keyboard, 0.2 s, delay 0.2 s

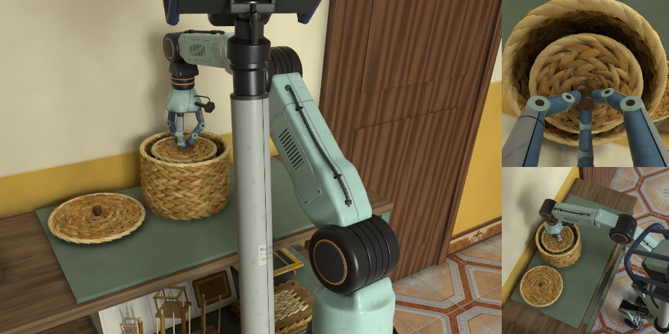R -157 532 1252, 1 100 0, -92 0 -40, 16, tips 0 -15 146, 15 8 145, -14 9 146. Base. Camera 717, 2 43 90, 100 -4 0

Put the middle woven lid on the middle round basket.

> f15 w1 x14
